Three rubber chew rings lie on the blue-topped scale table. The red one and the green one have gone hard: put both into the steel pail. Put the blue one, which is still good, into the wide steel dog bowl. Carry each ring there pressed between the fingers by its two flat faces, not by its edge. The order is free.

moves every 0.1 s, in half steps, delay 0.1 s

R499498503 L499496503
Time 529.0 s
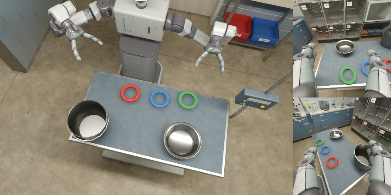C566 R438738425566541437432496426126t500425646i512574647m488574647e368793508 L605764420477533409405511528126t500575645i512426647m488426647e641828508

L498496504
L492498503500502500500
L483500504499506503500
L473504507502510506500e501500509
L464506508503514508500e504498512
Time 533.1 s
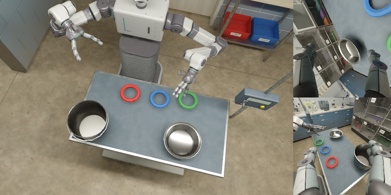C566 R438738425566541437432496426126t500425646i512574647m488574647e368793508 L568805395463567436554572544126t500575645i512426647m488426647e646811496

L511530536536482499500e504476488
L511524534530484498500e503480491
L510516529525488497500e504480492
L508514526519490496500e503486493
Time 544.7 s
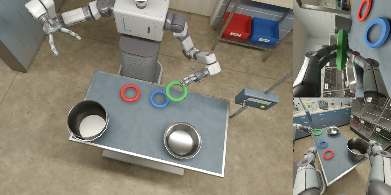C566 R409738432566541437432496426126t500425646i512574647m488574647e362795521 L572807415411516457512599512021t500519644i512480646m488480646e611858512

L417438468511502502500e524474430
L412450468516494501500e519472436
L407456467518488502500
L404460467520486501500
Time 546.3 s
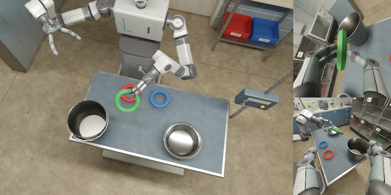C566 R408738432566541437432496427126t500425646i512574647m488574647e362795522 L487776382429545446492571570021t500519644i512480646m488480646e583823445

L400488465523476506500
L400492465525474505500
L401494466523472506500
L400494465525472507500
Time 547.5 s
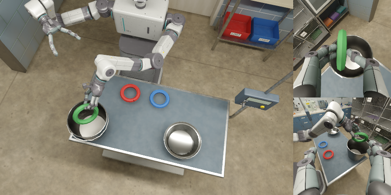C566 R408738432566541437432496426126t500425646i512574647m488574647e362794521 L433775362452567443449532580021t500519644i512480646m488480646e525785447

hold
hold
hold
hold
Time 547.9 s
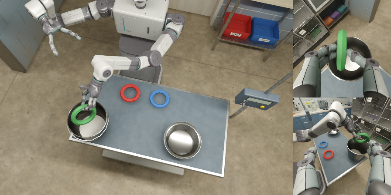C566 R409738432566541437432496426126t500425646i512574647m488574647e362794521 L432775361452567443447530579021t500519644i512480646m488480646e524785447

hold
L503496505
L505496507t500473487i500524490m500524490
L506496505500500500500
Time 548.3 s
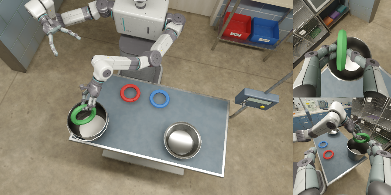C566 R408738432566541437432496426126t500425646i512574647m488574647e362794521 L432775361452567443447530579021t500519644i512480646m488480646e524785447

L505496504
hold
hold
L504516502502500499500
L503538501503500498500
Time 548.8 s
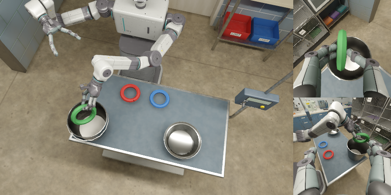C566 R408738432566541437432496426126t500425646i512574647m488574647e362794521 L432775361453567443447530579021t500519644i512480646m488480646e524786447

L502560496505500497500
L501570494505500497500e500524500
L501580494504500495500e503528501
L502582496505500494500
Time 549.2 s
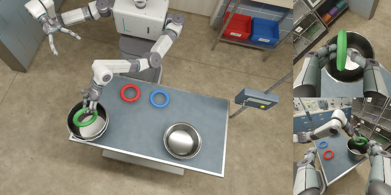C566 R408738432566541437432496426126t500425646i512574647m488574647e362794521 L431789360455570445448529580021t500519644i512480646m488480646e525792447

L503578498507500495500
L502572499
L502564499502500499500
L503556498502500499500
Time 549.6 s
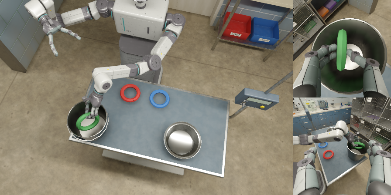C566 R408738432566541437432496426126t500425646i512574647m488574647e362794521 L431807359457574448449528581021t500519644i512480646m488480646e525799448

L504548499
L504546502
L504538502
L504528502
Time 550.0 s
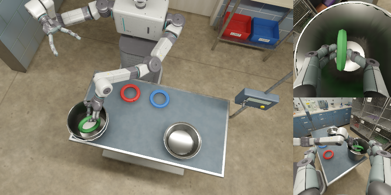C566 R408738432566541437432496426126t500425646i512574647m488574647e362794521 L431818358457574449449527582021t500519644i512480646m488480646e525805449

L504518502
L504512502
hold
hold
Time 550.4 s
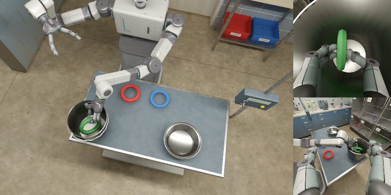C566 R408738432566541437432496426126t500425646i512574647m488574647e362794521 L431823358457574449449527582021t500519644i512480646m488480646e526807449

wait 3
L504494502
hold
hold
L504496502
hold
Lt500480492i500519493m500518493
Lt500493498i500507498m500507498
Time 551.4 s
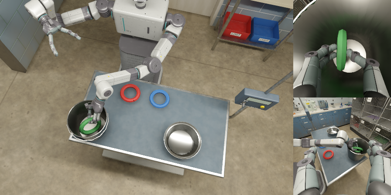C566 R408738432566541437432496426126t500425646i512574647m488574647e362794521 L431822358457574449449527582022t500519644i512480646m488480646e526806449

Lt500501500i500499500m500499500
Lt500501500
Lt500501499i500498500m500498500
Li500498500m500498500
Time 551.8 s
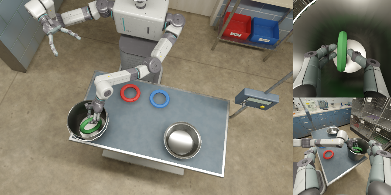C566 R408738432566541437432496426126t500425646i512574647m488574647e362794521 L431822358457574449449527582026t500522645i512478647m488478646e526806449

Lt500500499
hold
L505496504t500502500i500498500m500498500
L508488509t500510501i500492500m500492500
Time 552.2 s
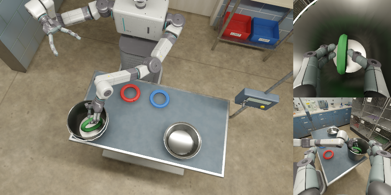C566 R408738432566541437432496426126t500425646i512574647m488574647e362794521 L431822358457574448449527582030t500523644i512476647m488476646e526806449

L513476515t500513501i500489500m500489500
L515458519t500511501
L516444520t500507501e509482489
L515428519
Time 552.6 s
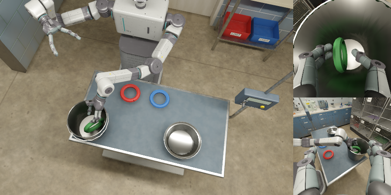C566 R408738432566541437432496426126t500425646i512574647m488574647e362794521 L434815361457574448449527582051t500534645i512466647m488466646e529807448

L516416516
L512422514
L508432512
L506452508
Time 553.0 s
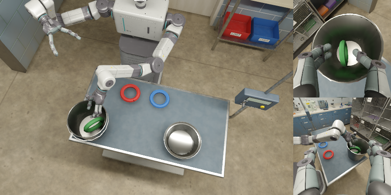C566 R408738432566541437432496426126t500425646i512574647m488574647e362794521 L436799363457574448449527582053t500536646i512465647m488466646e529800446

L505468504
L504484502
L504490502
R504496502
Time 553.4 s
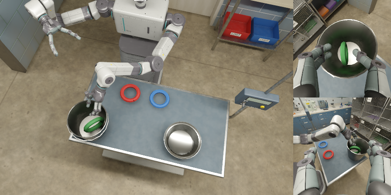C566 R408738432566541437432496426126t500425646i512574647m488574647e362794521 L436795364457574449449527582053t500536646i512465647m488466646e528797446

hold
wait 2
L504500502
hold
hold
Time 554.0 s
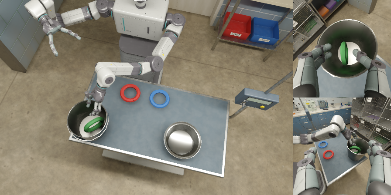C566 R408738432566541437432496426126t500425646i512574647m488574647e362794521 L436795364457574449449527582053t500536646i512465647m488466646e528798446

hold
R502492503 L502492503
R503482505e503490498 L503482505e488482511
R505470507498500501500e506478501 L503468505e482468520
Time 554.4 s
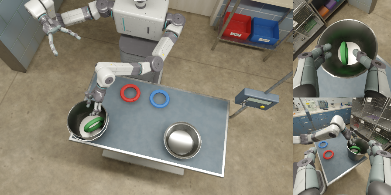C566 R408737432566541437432496426126t500425646i512574647m488574647e363794521 L436794363457574449449527582053t500536646i512465647m488466646e527797446

R506458508e507464503 L505454507e479452526
R505452507e509460499 L505450507e478444528
R505446504e512456492 L503446505e479436526
R504450499e513456494 L502450503e481436525
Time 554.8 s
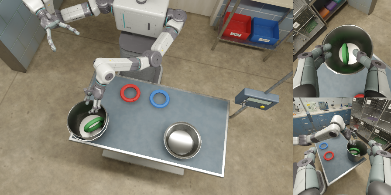C566 R409727433566540437432495426126t500425646i512574647m488574647e364784521 L436783364457574448449527582053t500536646i512465647m488466646e524786451

R502456499e509458499 L503456501e484438523
R503460501e507462503 L503462501e488444521
R504466502e507468503 L504466502e491450518
R504466502e507468503 L505466504e491450518
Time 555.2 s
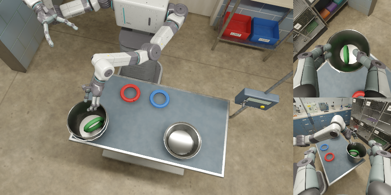C566 R409718433566540437432495426126t500425646i512574647m488574647e366776522 L436775364457574449449527582053t500536646i512465647m488466646e522775455

R503458501e508462502 L504460502e489442520
R504458502e507462500 L504460502e489440520
R504462502e507464500 L504460502e490440517
R503466501e506468501 L502466503e491446516
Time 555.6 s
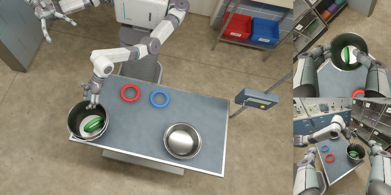C566 R409711433566540437432495426126t500425646i512574647m488574647e367768522 L436767364457574448449527582053t500536646i512465647m488466646e520764459

R503466501e507468500 L502466503e491448516
R503464501e507468500 L504466502e491446516
R503464501e506466501 L505464504e491444516
R504462502e506464501 L505464504e490440517
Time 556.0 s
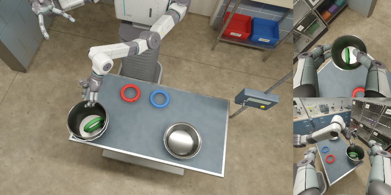C566 R408704432566540437432495427126t500425646i512574647m488574647e368760522 L436761364457574448449527582053t500536646i512465647m488466646e519754461

R504460502e506462501 L505460504e490436517
R504460502e506462498 L505460504e490432517
R504458499e506460498 L504458502e490430517
R503460498e506462498 L504462502e490434514
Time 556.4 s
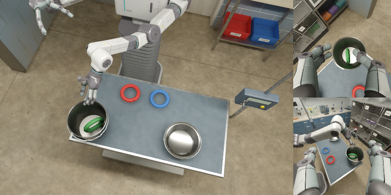C566 R409694432566540437432495426126t500425646i512574647m488574647e369752522 L436751363457574448449527582053t500536646i512465647m488466646e518742464

R503472501e504470502 L505474504e495448511
R503482501502500499500e504482502 L505484504e497466507
hold
hold
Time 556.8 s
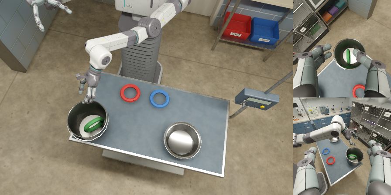C566 R408692432566540437432496426126t500425646i512574647m488574647e370747523 L436749363457574449449527582053t500536646i512465647m488466646e518735465

hold
hold
hold
L524508513499506496500e524536486
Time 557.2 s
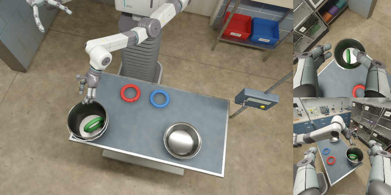C566 R408692432566541437432496426126t500425646i512574647m488574647e370748523 L436749363457574448449527582053t500536646i512465647m488466646e518736465

L545528520498510494500e549580466
L563550524499514491500e569600467
L571554529496516488500e568594479
L577562534497518485500e566592491
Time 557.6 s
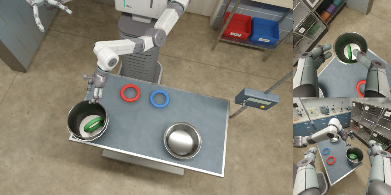C566 R409692432566541437432496426126t500425646i512574647m488574647e370748523 L449760368458577451461533586053t500536646i512465647m488466646e531756459

L578564536497520485500
L577564534498520487500
L580564532498520487500
L583566532499520484500
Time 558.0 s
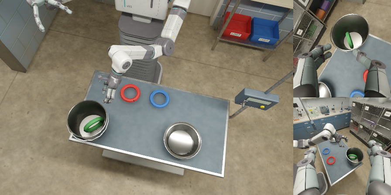C566 R408692432566540437432496426126t500425646i512574647m488574647e370748523 L463773374459579455475538589053t500536646i512465647m488466646e546775460

L580566532497520485500
L578564531497520485500
L580564532497520485500
L582564534497520485500
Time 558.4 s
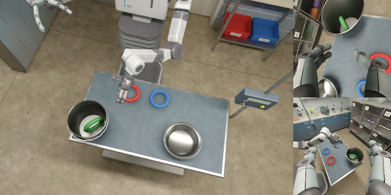C566 R409692432566541437432496426126t500425646i512574647m488574647e370748523 L482789382462583459495543590053t500536646i512465647m488466646e561788464

L579564533497520485500
L580564532497520485500e576532525
L580564532498518487500e578528529
L580566532498518487500
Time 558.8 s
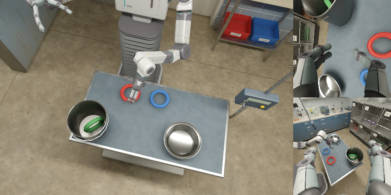C566 R408692432566541437432496426126t500425646i512574647m488574647e370748523 L499804388465586462512545589053t500536646i512465647m488466646e578796471

L578564531497520485500
L579566533497520485500
L578564531497518485500
L580566532497520485500
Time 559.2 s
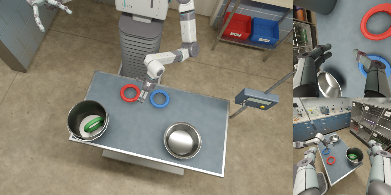C566 R408692432566541437432496426126t500425646i512574647m488574647e370748523 L513817394469588464528545585053t500536646i512465647m488466646e594800479

L579564533497520485500
L580566532498520487500
L578564531498518487500
L569558530498516487500
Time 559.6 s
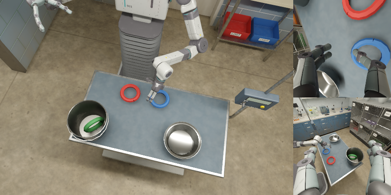C566 R409692432566541437432496426126t500425646i512574647m488574647e370748523 L532833401474591466546542578053t500536646i512465647m488466646e609800489

L556546525498514490500
L541532518497510492500
L525518512499506496500
L513508505
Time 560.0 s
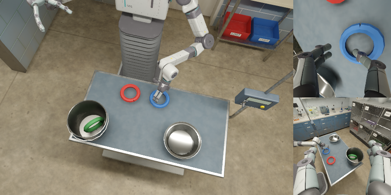C566 R409692432566541437432496426126t500425646i512574647m488574647e370748523 L539839404476591467553541574053t500536646i512465647m488466646e617798495

hold
hold
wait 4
L498496501
hold
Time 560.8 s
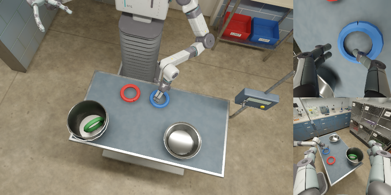C566 R409692432566541437432496426126t500425646i512574647m488574647e370748523 L539839404476591467553541574053t500536646i512465647m488466646e617798495

hold
hold
L502512503
L502528503
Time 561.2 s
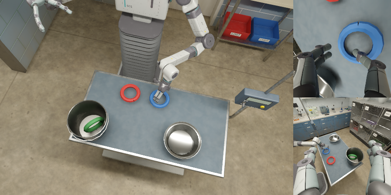C566 R409692432566541437432496426126t500425646i512574647m488574647e370748523 L539840404476591467553541574053t500536646i512465647m488466646e617798495

L503540505
L506542508499500498500
L510538518
L517528527502500499500
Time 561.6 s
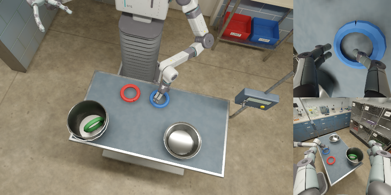C566 R409692432566541437432496426126t500425646i512574647m488574647e370748523 L540848405477592467553540574053t500536646i512465647m488466646e617800498

L525514539
L530504547502500499500
L535502558
L538502561t500502500
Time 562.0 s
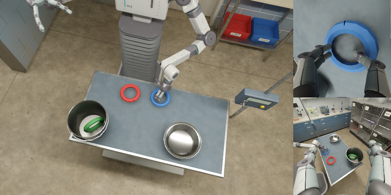C566 R409692432566541437432496426126t500425646i512574647m488574647e370748523 L545851414477592468554539575052t500535646i512465647m488466646e624798505

L539500563
L538498561t500503500
L535492554497500502500
L527482542495500503500t500503500
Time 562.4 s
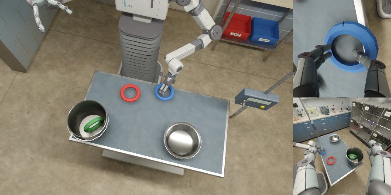C566 R409692432566541437432496426126t500425646i512574647m488574647e370748523 L552851426477592468554539575053t500535645i512465647m488466646e634791514

L518470529492500506500
L514464520488500508500
L518464522484500511500
L525468529479500515500t500499500e545438551
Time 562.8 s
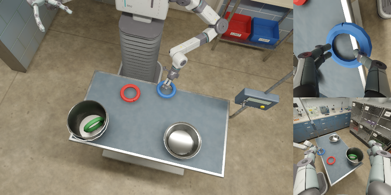C566 R409692432566541437432496426126t500425646i512574647m488574647e370748523 L556845432473588461551547572055t500537645i512465647m488466646e642782522

L528480537477500516500e541434559
L527490542480502516500e524456576
L529498546478502518500e500488609
L534506545474500518500e480508633
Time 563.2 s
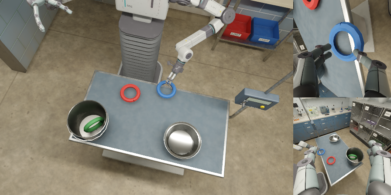C566 R409692432566541437432496426126t500425646i512574647m488574647e370748523 L561841439462577449545563563054t500537645i512465647m488466646e648773538

L535512544472498519500e469510631
L528516537475498517500
L518516526479500512500
L510510515484500509500
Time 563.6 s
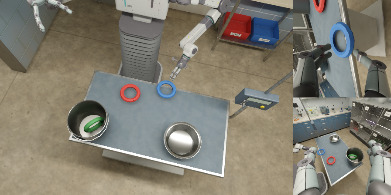C566 R409692432566541437432496426126t500425646i512574647m488574647e370748522 L568844447453560435535580548054t500537645i512465647m488465646e641775561

L507506510492500506500
hold
hold
hold
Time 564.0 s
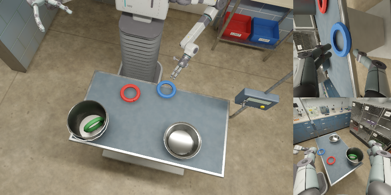C566 R409692432566541437432496426126t500425646i512574647m488574647e370748522 L569845448452556433533583546054t500537645i512465647m488465646e640776564

hold
hold
hold
L500498500
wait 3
L501508502493500505500
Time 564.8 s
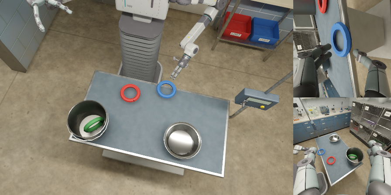C566 R409692432566541437432496426126t500425646i512574647m488574647e370748522 L569845448452556433533583546054t500537645i512465647m488465646e640776564

L502518503485500510500
L503524505479500515500
L505528504475500517500
L503530501475500517500
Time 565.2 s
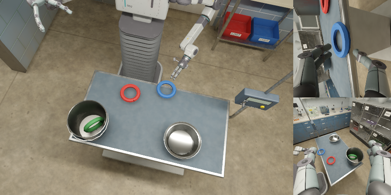C566 R409692432566541437432496426126t500425646i512574647m488574647e370748522 L569849448448544427526590536054t500537645i512465647m488465646e633782569

L502532499475500520500t500497500i500503500m500502500
L498528494473500521500t500496500
L495522489472498519500t500489498i500509499m500508499
L490514485475500517500t500498500i500502500m500502500
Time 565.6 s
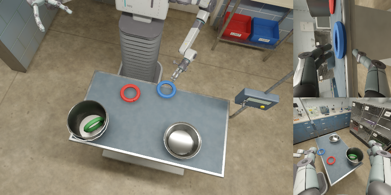C566 R409692432566541437432496426126t500425646i512574647m488574647e370748522 L569855447443522421513598517049t500534645i512467647m488467646e624792569

L487506482479500515500t500491498i500508499m500508499
L487502482485500510500t500500501i500501501m500501501
L489502484490500507500t500494501i500507501m500506501
L493500490t500491501i500510500m500510500
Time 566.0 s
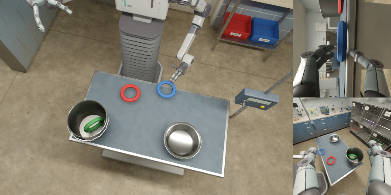C566 R409692432566541437432496426126t500425646i512574647m488574647e370748522 L565857442442504419503600503037t500527645i512473647m488473647e619799565

L497498495498500501500t500489501i500512500m500512500
Lt500493498i500506498m500506498
L500498500t500484493i500514495m500512496
Lt500473485i500522490m500520491
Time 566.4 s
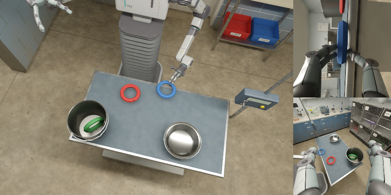C566 R409692432566541437432496426126t500425646i512574647m488574647e370748522 L565857441442503419502600502024t500521646i512480647m488479647e619800564

Lt500471485i500524490m500522491
Lt500471485i500525490m500523491
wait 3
L500480500503500498500
L498462494507500495500
